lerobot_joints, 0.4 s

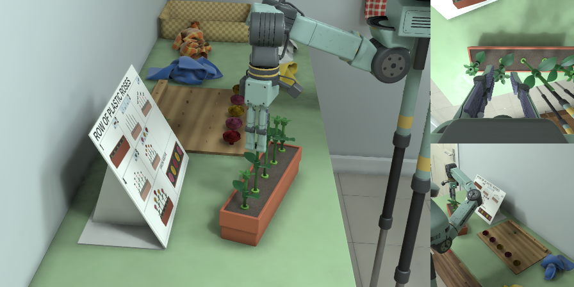R joints -13 110 -85 75 -72 100 -72, 573 465 205, 0 0 -100, -30 -95 0, 33. Torso joints 610. Base. Camera 603 1711 806, 5 -89 -44, -100 -7 3
{"j1.pos": -13.4, "j2.pos": 110.2, "j3.pos": -84.5, "j4.pos": 74.9, "j5.pos": -71.7, "j6.pos": 100.2, "j7.pos": -71.7, "grip.pos": 27, "t1.pos": 610.5, "forward.pos": 0.0, "left.pos": 0.0, "turn_left.pos": 0.0}

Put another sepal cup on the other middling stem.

{"j1.pos": -13.3, "j2.pos": 110.0, "j3.pos": -84.6, "j4.pos": 75.2, "j5.pos": -71.8, "j6.pos": 100.0, "j7.pos": -71.6, "grip.pos": 37, "t1.pos": 610.5, "forward.pos": -0.1, "left.pos": 0.0, "turn_left.pos": 0.0}
